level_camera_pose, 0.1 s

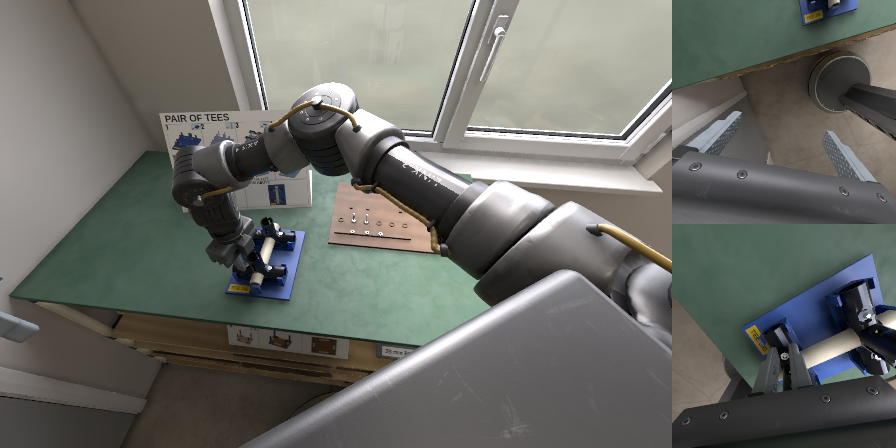R -232 579 349, 0 100 0, 38 0 92, 15. L -420 321 135, 0 100 0, 82 0 -57, 110. Base. Camera 655, 0 77 63, 100 0 0
R442645337500600500538500592015 L395580284500600500582500443110 B500500500

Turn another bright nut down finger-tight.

R442645336500600500485500599015
